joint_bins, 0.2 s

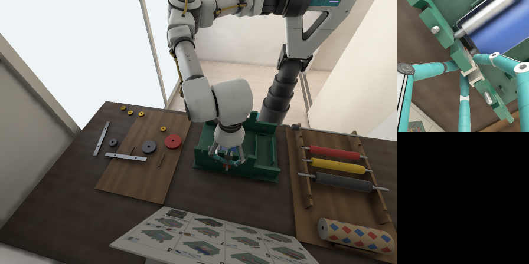R joints 100 45 -107 72 -78 82 90, 617 -259 93, -8 4 -100, -43 90 7, 17, tips 0 -9 200, 20 11 203, -8 8 201. Torso joints 311. Base. Camera 947 -266 644, -61 -17 -77, -22 97 -4

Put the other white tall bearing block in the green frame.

128 128 128 128 128 128 128 52 128 121 128 140 135 130 120 125 127 128 128 128 128
